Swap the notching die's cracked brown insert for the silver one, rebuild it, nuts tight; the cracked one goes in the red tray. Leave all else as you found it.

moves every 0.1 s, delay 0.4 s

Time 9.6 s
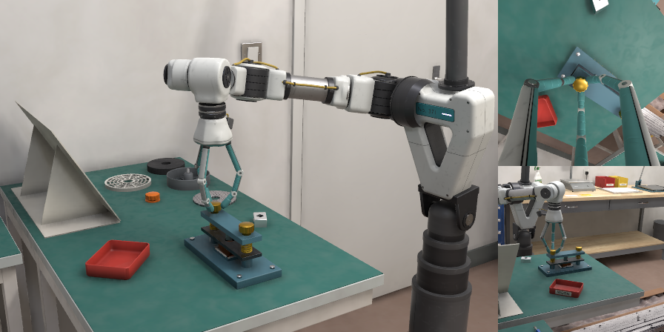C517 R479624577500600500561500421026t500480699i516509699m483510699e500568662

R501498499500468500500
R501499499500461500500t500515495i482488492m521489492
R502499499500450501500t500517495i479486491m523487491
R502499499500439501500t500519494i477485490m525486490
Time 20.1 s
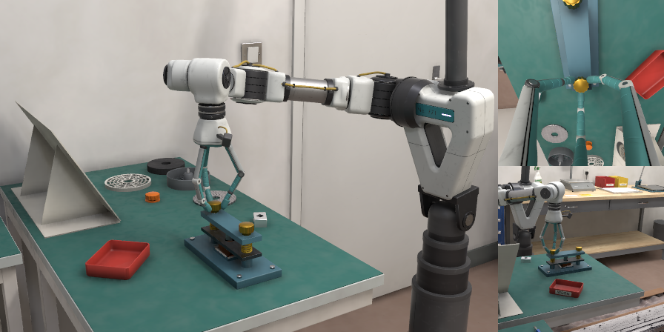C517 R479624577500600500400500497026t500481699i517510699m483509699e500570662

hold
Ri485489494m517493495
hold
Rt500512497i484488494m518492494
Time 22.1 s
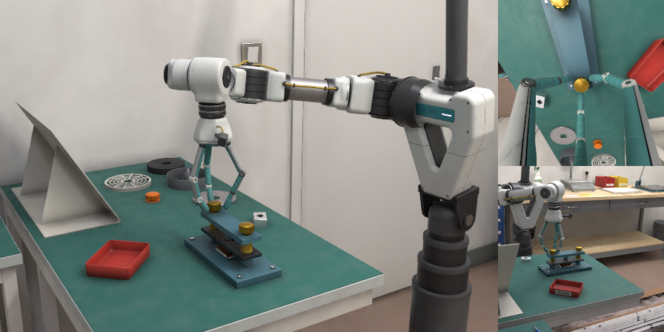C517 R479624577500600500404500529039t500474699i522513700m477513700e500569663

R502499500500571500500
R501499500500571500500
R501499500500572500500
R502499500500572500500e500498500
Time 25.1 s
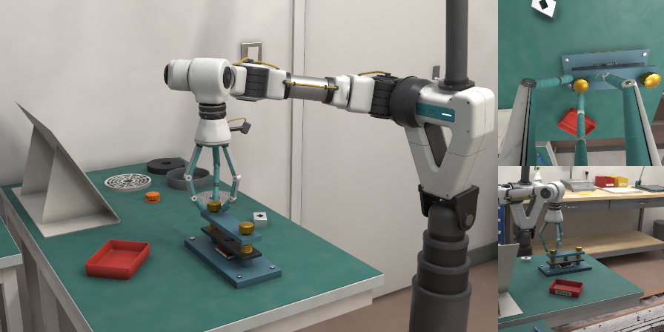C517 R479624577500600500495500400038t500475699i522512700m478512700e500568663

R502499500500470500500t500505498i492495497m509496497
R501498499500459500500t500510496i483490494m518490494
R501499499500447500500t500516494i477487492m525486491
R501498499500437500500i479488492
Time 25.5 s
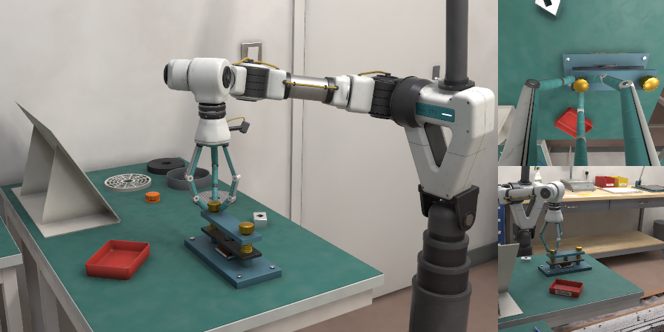C517 R479624577500600500503500400029t500480700i518511700m481510700e500568663

R502498499500430501500i479489492m523488491
R502498499500427501500m522489492
R502498499500426501500m523488491
R502498499500426500500
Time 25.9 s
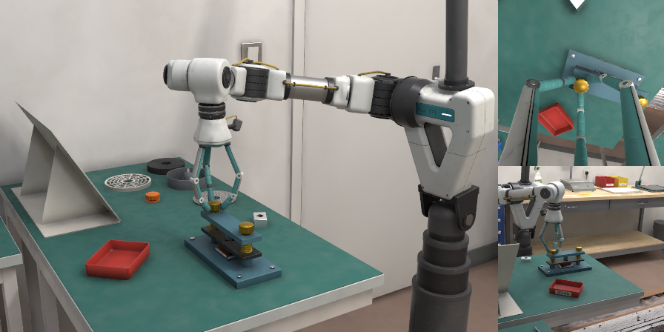C517 R479624577500600500541500409026t500481699i517509699m482509699e500568663

R502498499500426500500
R502498499500426500500
R502498499500426500500
R502498500500426500500
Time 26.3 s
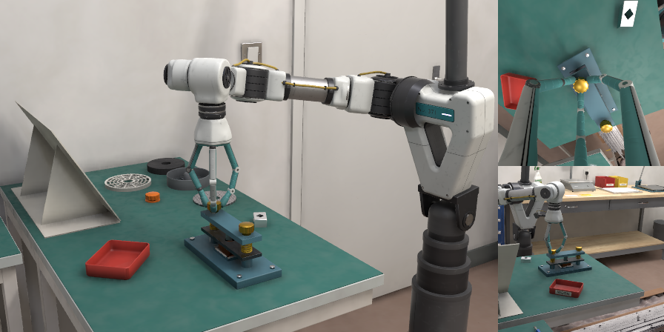C517 R479624578500600500589500454026t500481699i517509699m482509699e500569662

R503498500500426500500
R503498500500425500500
R503498500500425501500i478490492
R502498500500425501500e500499501
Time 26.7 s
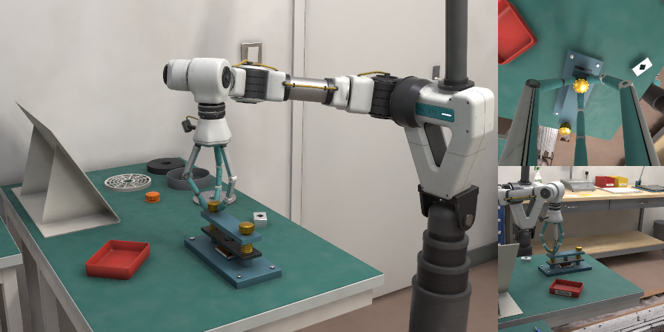C517 R479624577500600500591500542026t500481699i517509699m483509699e500569662

R502498500500426500500
R502498500500426500500
R502498500500426500500
R502498501500426500500m522488492
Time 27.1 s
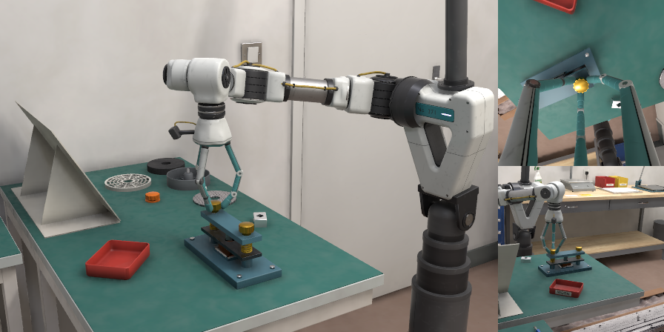C517 R479624577500600500532500595026t500481699i517509699m483509699e500570662

R502498501500426500500
R502498501500426500500
R502498501500426500500
R502498501500426500500
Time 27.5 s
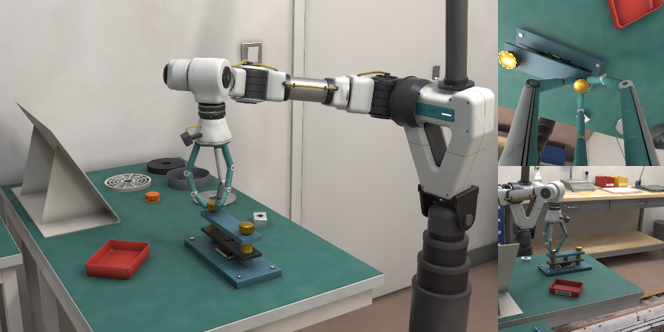C517 R479624577500600500453500588026t500482699i516510699m482509699e500569662

R501498501500426501500
R501498500500426501500
R501498500500426500500
R501498500500429500500
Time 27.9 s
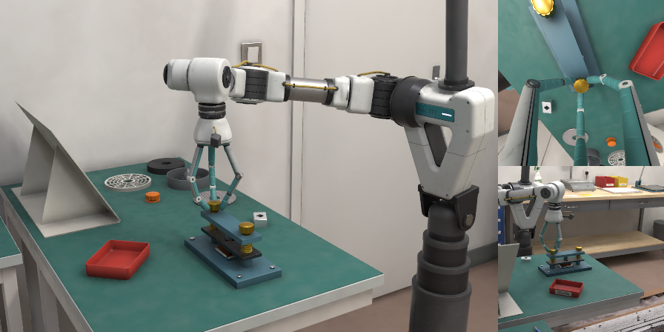C517 R479624577500600500404500527026t500482699i516510699m482509699e500570662

R501498500500448500500
R501498500500470500500
hold
Rm523489491
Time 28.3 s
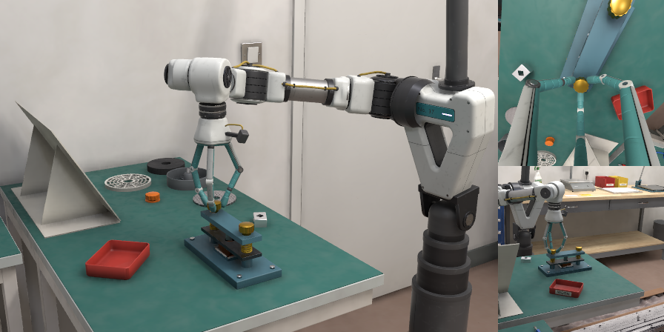C517 R479624577500600500414500449026t500481699i516510699m482509699e500570662

hold
hold
R501498500500503501500t500508498i489495497m512494497
R501498500500507501500t500499500i499500500m500499500
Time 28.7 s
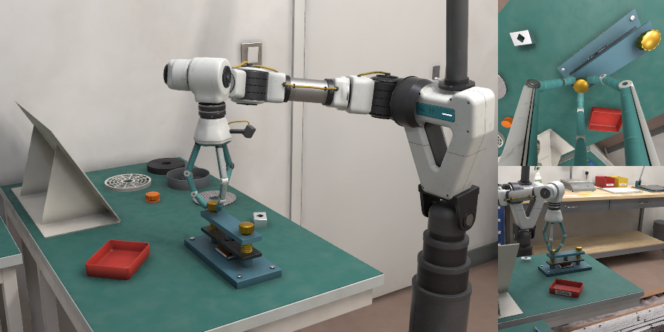C517 R479624577500600500445500417026t500481699i516510699m482509699e500570662

R501498500500517500500i501501500m499500500
R501498500500528500500t500499500i501501500m498500500
R502499500500543500500t500499500i501501500m498501500
R502499499500556500500t500498500i501502500m497501500e500498499
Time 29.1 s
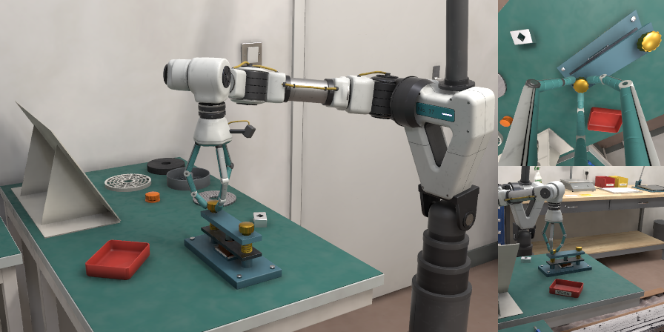C517 R479624577500600500445500417026t500481699i516510699m482509699e500570662

R502499499500565500500t500495500i504503500m497503500
R502498500500570500500
R502498500500571500500
R502499500500572500500i501500500
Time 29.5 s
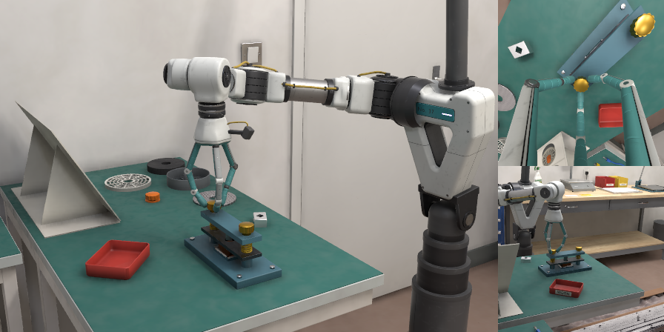C517 R479624577500600500425500434031t500479699i519511700m480510700e500570662

R502499500500572500500
R502499500500572500500
R502499500500572500500
R501499500500571500500
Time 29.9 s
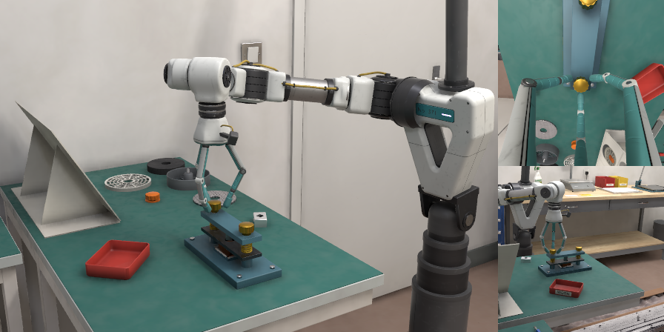C517 R479624577500600500400500491039t500474699i523514700m477513700e500569662

R501499500500571500500
R501499500500572500500
R502499500500572500500e500499500
R502499500500572500500
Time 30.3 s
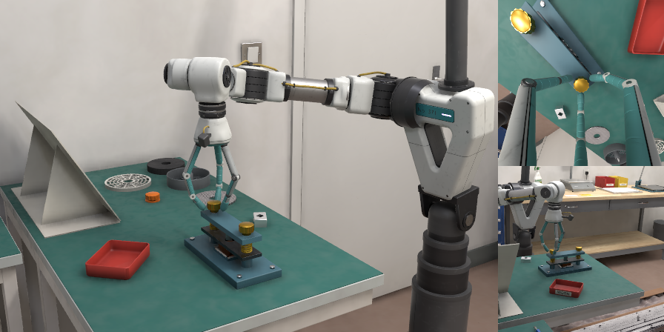C517 R479624577500600500430500571040t500474699i523513700m477513700e500569662

R502498500500572500500
R502498500500572500500
R501498499500572500500
R501499499500572500500
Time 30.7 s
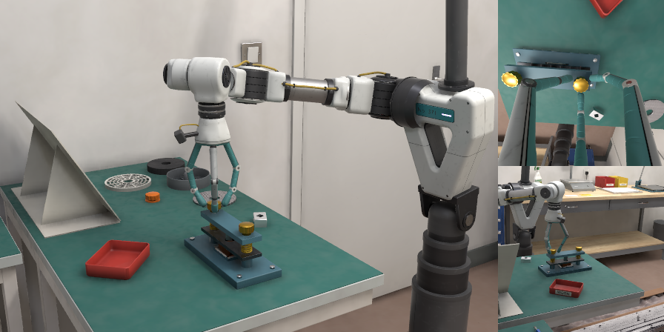C517 R479624577500600500490500600040t500474699i523513700m477513700e500570662

R501499499500572500500
R502499500500571500500
R502499500500571500500
R502499500500572500500e500498499
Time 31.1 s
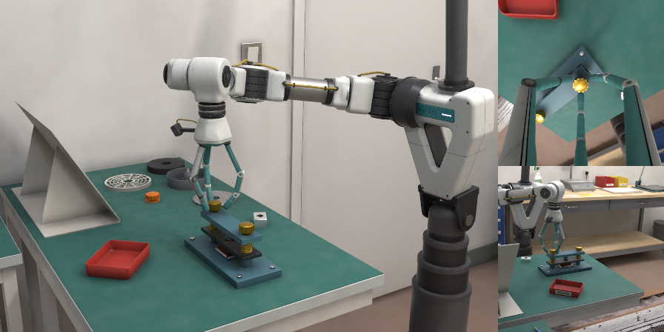C517 R479624577500600500571500570040t500474699i523513700m477513700e500569662

R502499500500572500500
R501498500500572500500
R501498500500572500500
R501499500500572500500
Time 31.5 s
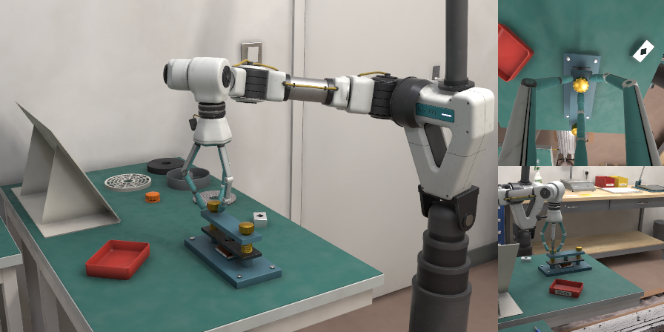C517 R479624577500600500600500500040t500474699i523513700m477513700e500569663

R502499500500572500500
R502499500500568500500
R502498500500550500500
hold
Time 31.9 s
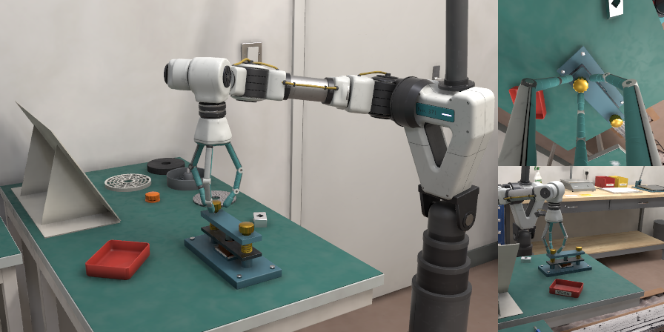C517 R479624577500600500570500429040t500474699i523513700m477513700e500568663

hold
hold
R501499499500501500500
hold
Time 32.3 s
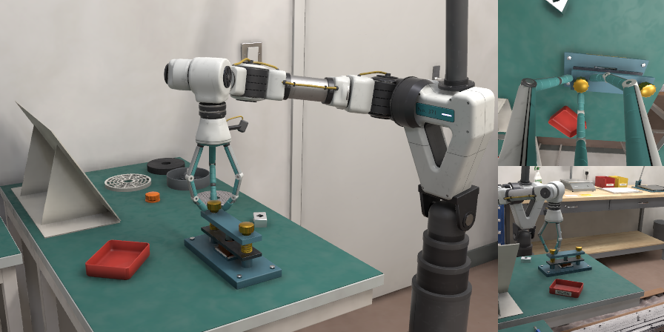C517 R479624577500600500505500400040t500474699i523513700m477513700e500568663

hold
R502499500500499500500t500505500i495497500m505498500
R502499500500498500500
R502498500500495500500t500505500i495497500m505497500
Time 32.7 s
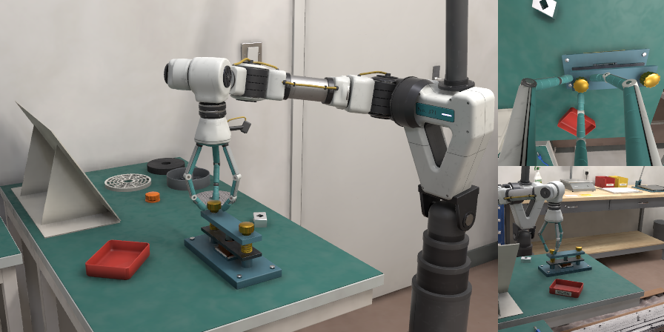C517 R479624577500600500495500400040t500474699i523513700m477513700e500568663

R502498500500492500500t500505500i495497500m505497500
R502498500500486500500t500499500i495497500m501499500
R502499500500480500500t500503499i495497498m505497498
R501499500500470500500t500510497i488492495m514493495
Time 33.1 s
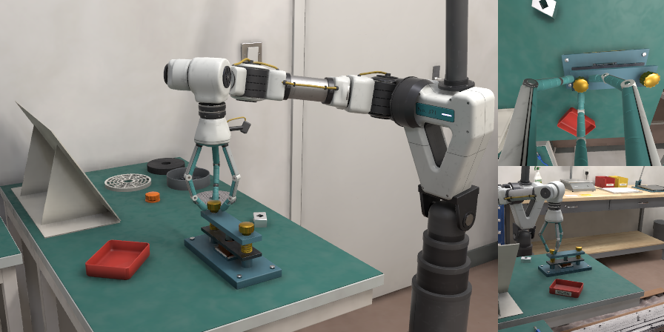C517 R479624577500600500495500400034t500477699i521512700m480512700e500568663

R501499500500459500500t500517495i482488492m522489492
R501498500500447500500t500517494i480487491m523489491
R502498500500437501500
R502498500500430501500e500499500
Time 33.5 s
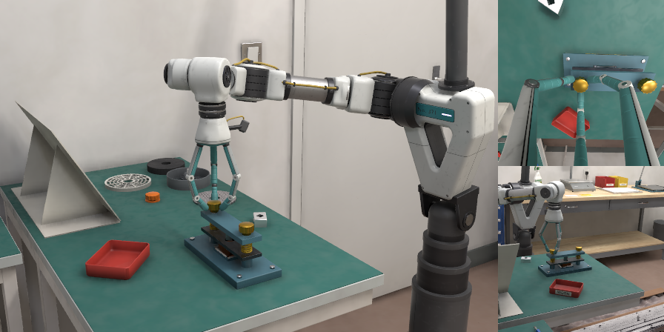C517 R479624577500600500508500400029t500478700i517511700m481510700e500568663

R502498500500427501500t500510498i487490495m516492495
R502498500500426500500
R502498500500426500500t500510497
R501498500500426500500
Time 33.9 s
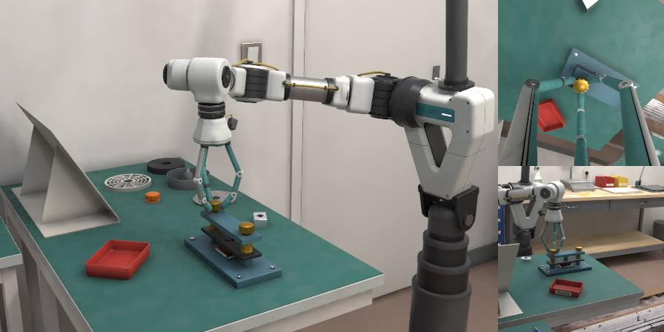C517 R479624577500600500556500417026t500481699i516510699m483510699e500569662

R501498500500426501500
R502498500500426501500
R502498499500426501500
R502498499500426500500
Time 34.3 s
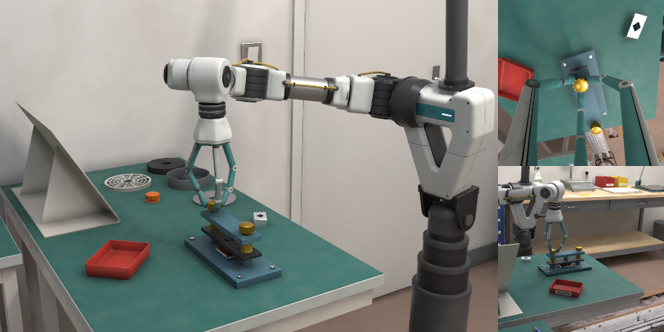C517 R479624577500600500598500483027t500480699i517509699m483510700e500568663

R502498499500426500500
R502498500500426500500
R502498500500425501500
R502498500500425501500
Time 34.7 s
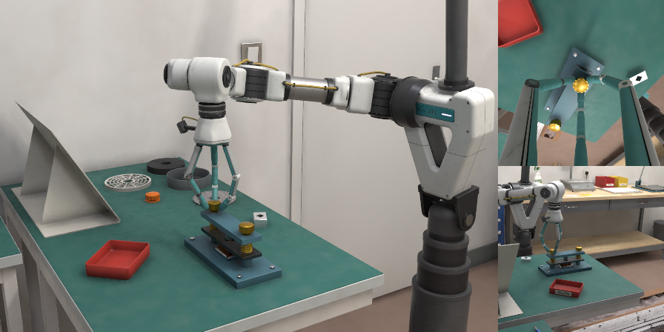C517 R479624577500600500581500559027t500480699i517509699m483510700e500569663

R502498500500425500500t500511497i485491495m514491495
R502498500500426500500
R502498500500426500500
R502498500500426500500e500499500
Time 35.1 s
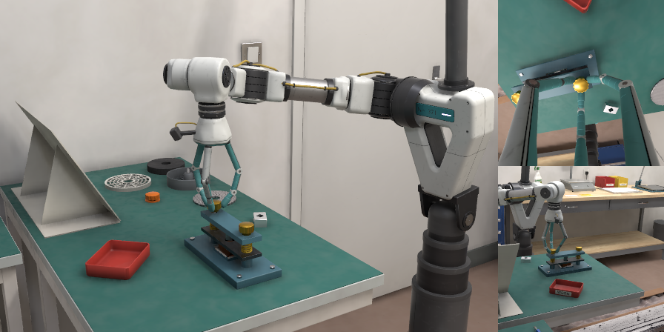C517 R479624577500600500513500599027t500480699i517509699m483510700e500569662

R502498500500426500500
R502498500500426500500
R502498500500426500500
R502498500500426500500
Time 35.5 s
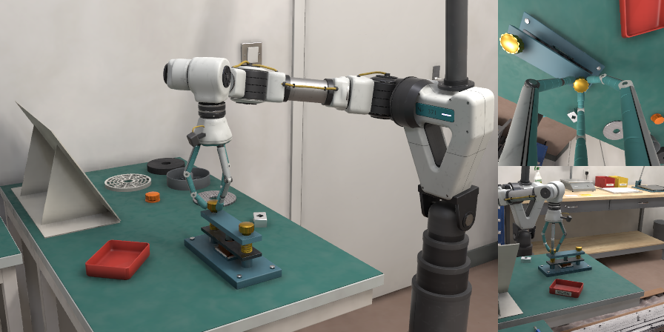C517 R479624577500600500445500583027t500480699i517510700m483510700e500570662

R502498500500426500500
R502498500500426500500
R502498500500429500500
R502498500500448501500
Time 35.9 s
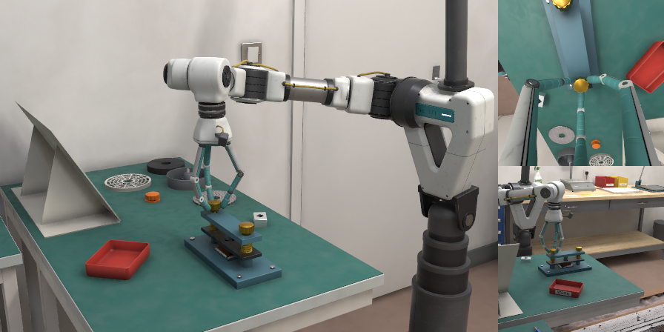C517 R479624577500600500400500508027t500480699i517510700m483510700e500569662

R502498500500470501500
hold
R502498500500496500500
hold
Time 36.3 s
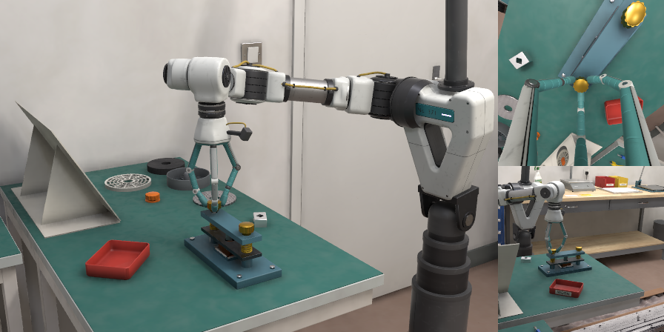C517 R479624577500600500425500434027t500480699i517510700m483510700e500570662

hold
hold
R502498500500503500500t500505499i493495498m508496498
R502498500500507500500t500499500i500500501m500500501
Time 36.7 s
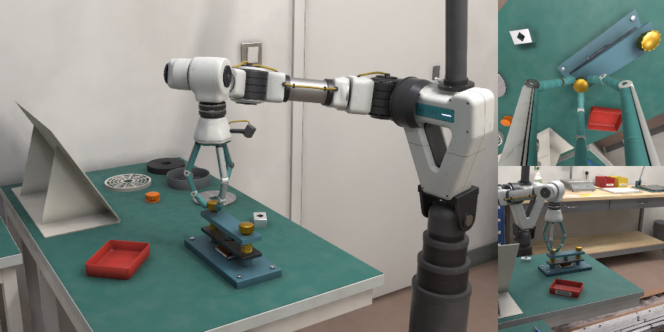C517 R479624577500600500445500417027t500480699i517510700m483510700e500570662

R502498500500517500500i501500500m499500500
R502498500500528500500t500498500i501501500m499500500
R501499500500543500500t500498500i501501499m498500499
R501499500500555500500t500497500i502502499m498501499
R501499500500564500500t500497500i504502499m496502499
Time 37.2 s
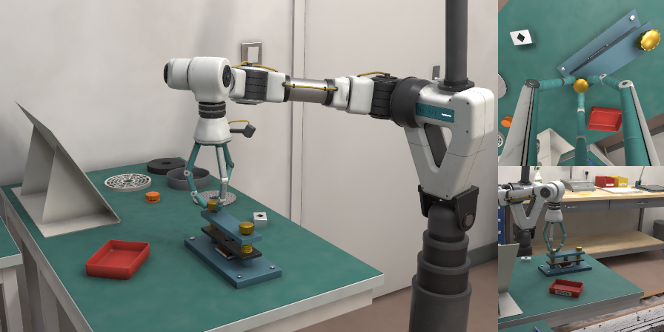C517 R479624577500600500444500417027t500480699i517510700m482510700e500570662

R501499500500568500500t500497500e500499499
R502499500500569500500
R502498500500570500500
R502499500500570500500
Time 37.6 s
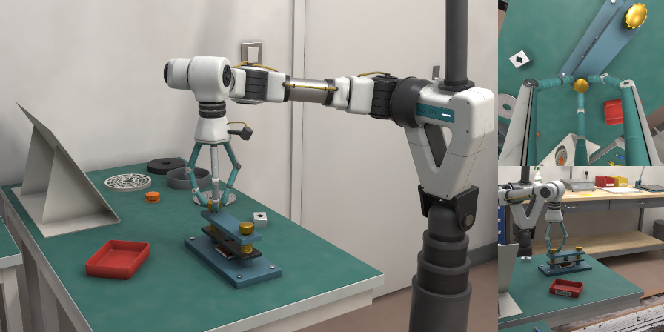C517 R479624577500600500416500446033t500477699i519511700m480511700e500570662

R501499500500570500500
R501499500500570500500
R502499499500570500500
R502499499500570500500
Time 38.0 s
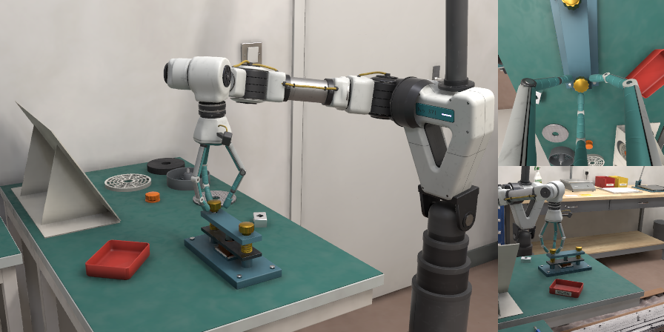C517 R479624577500600500402500518040t500474699i522513699m477513699e500569662

R502499500500570500500e500499499
R501499500500570500500
R501498500500570500500
R502498500500570500500
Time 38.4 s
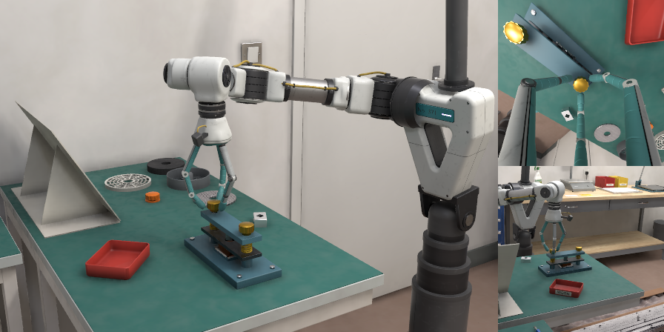C517 R479624577500600500441500581040t500474699i523513699m477513699e500570662

R502498500500570500500
R502499500500570500500
R502499500500570500500
R501499500500570500500
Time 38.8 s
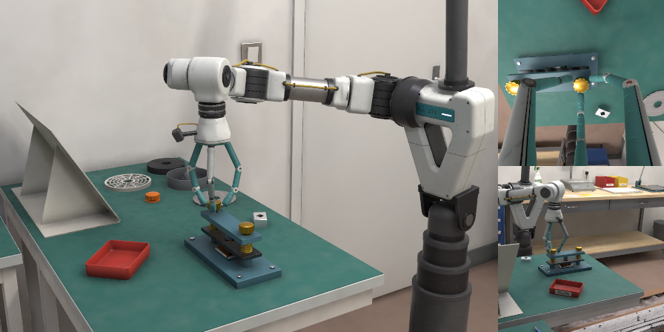C517 R479624577500600500514500599040t500474699i523513699m477513699e500569662

R501499499500566500500e500498499
R501499500500548500500
R502498500500528500500
R502498500
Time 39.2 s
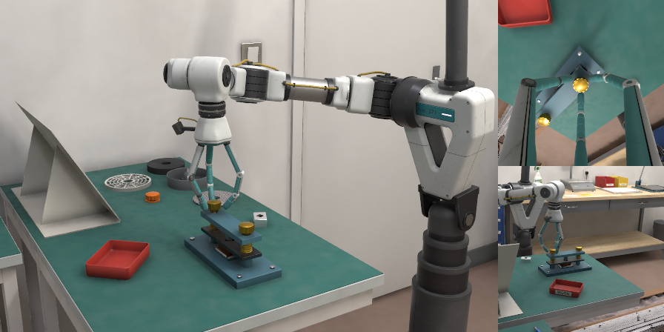C517 R479624577500600500579500562040t500474699i523513699m477513699e500569662

hold
hold
hold
R501499500500499500500t500504500i497498500m504498500
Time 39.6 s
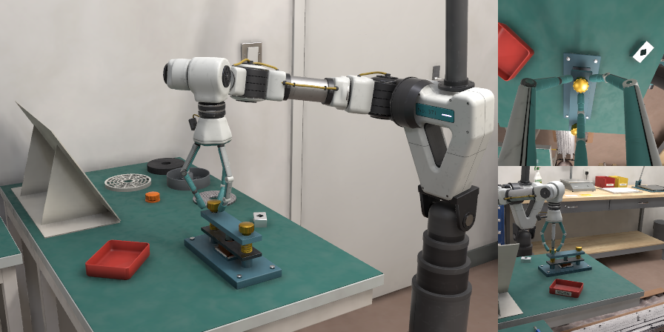C517 R479624577500600500600500508040t500474699i523513699m477513699e500568663

R501499500500498500500
R501499500500495500500t500504500i497498500m504498500
R502498499500492501500t500504500i497498500m504498500
R502498499500486501500t500504500i497498500m504498500
R502498499500480501500t500499500i497498500m500501500
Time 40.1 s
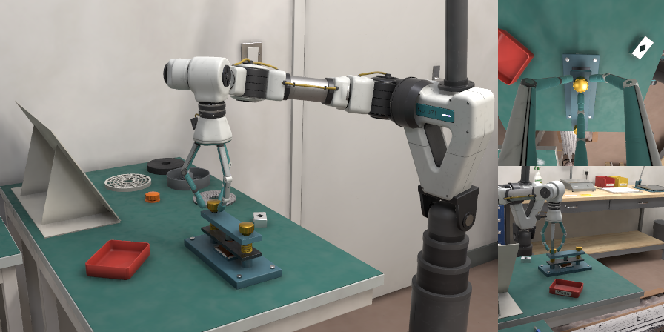C517 R479624577500600500600500504038t500475699i522513699m477513699e500568663

R502498500500470500500t500503499i497498499m504498499
R502499500500459500500t500509497i489493496m511494496
R501498500500447500500t500512497i486491495m515491495
R501498500500437500500
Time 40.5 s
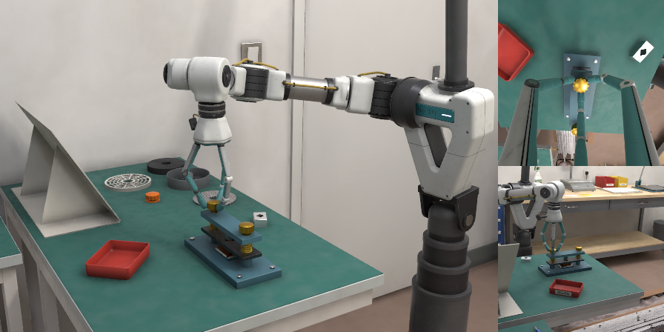C517 R479624577500600500599500510030t500479699i519511699m481511700e500568663

R502498500500431501500t500511497m514493495
R502498500500428501500
R502497500500427501500
R502497500500427500500
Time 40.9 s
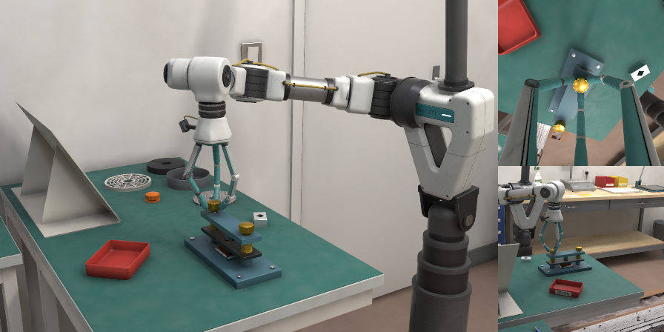C517 R479624577500600500587500550027t500480699i517510699m483509699e500569663

R502497500500427500500
R502497500500427500500t500512496i486490494m516492494
R502497500500427501500t500514496i484488494m518491494
R502497500500427501500t500515495i482487492m520490492
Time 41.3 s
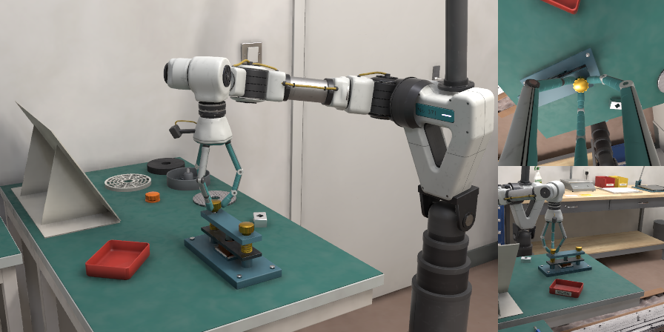C517 R479624577500600500528500596026t500480699i516510699m483510699e500569663

R502497500500427501500e500498498
R502496500500427500500
R502496500500427500500
R502496500500427500500
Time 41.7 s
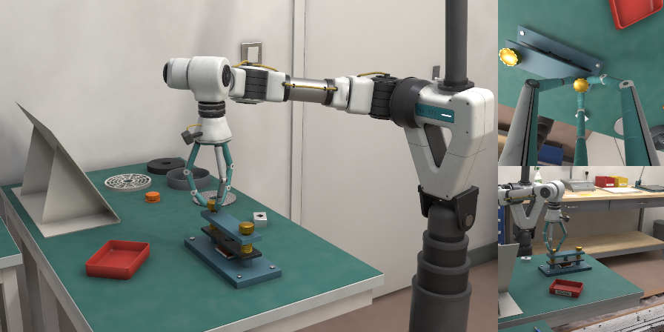C517 R479623577500600500460500592026t500481699i516510699m483510699e500570662

R502496500500427500500
R502496500500426501500
R502496500500426501500
R502496500500430501500
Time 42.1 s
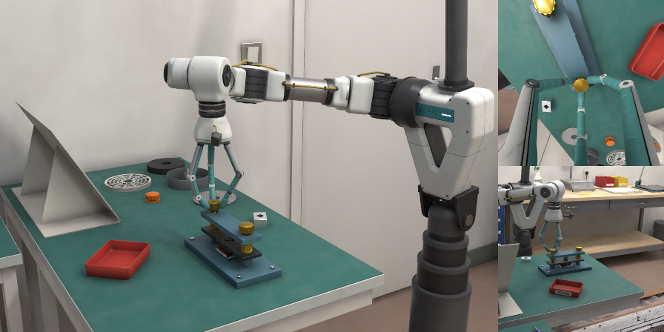C517 R479623577500600500403500526026t500481699i517510699m484510699e500569662

R501498500501449500500
R501499499i480489493m519488493
R502499499500488500500
Rt500510498i486492496m512492496
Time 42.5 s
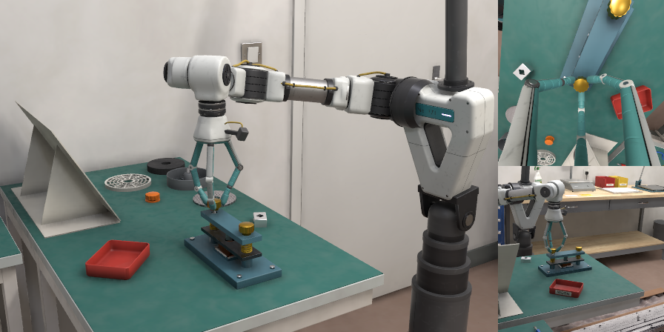C517 R479623577500600500414500449026t500481698i517510699m484510699e500569662

hold
R501498500i487491495m514492495
Rt500510497
R501494500
